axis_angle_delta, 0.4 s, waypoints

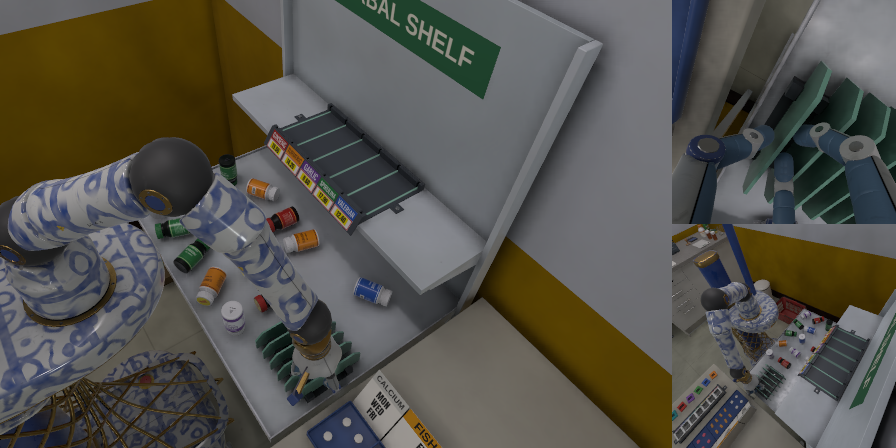R 393 -345 794, 13 0 -99, 0 100 0, 21, tips 0 -19 147, 16 9 147, -16 9 147. Base. Camera 142 -658 1728, 42 50 -76, 81 -59 5

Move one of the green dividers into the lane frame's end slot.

position: 0.0 0.0 0.0; gripper: 0.7; thumb: 0.0 0.8 0.0; index: -0.6 -0.3 0.0; middle: 0.7 -0.4 0.0
base: 0.0 0.0 0.0
